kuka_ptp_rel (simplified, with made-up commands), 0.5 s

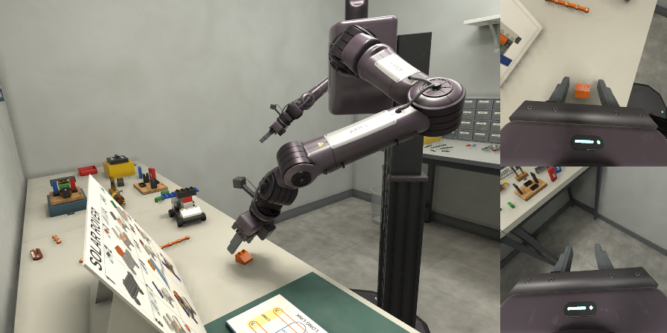R joints 75 101 -115 125 0 -25 -94, 457 -388 969, 77 0 -64, 0 -100 0, 42. L joints -51 48 31 103 -45 -1 -143, 348 446 848, 54 -26 -80, -43 -90 0, 54. Torso joints 806. Base. Camera 126 1140 1233, 25 -94 -25, -97 -24 -6

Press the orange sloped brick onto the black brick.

R: PTP_REL {A1 -0.01, A2 0.03, A3 -0.02, A4 0.00, A5 0.05, A6 0.02, A7 -0.03}
L: PTP_REL {A1 2.61, A2 0.43, A3 -4.84, A4 -3.56, A5 2.50, A6 0.72, A7 -2.71}
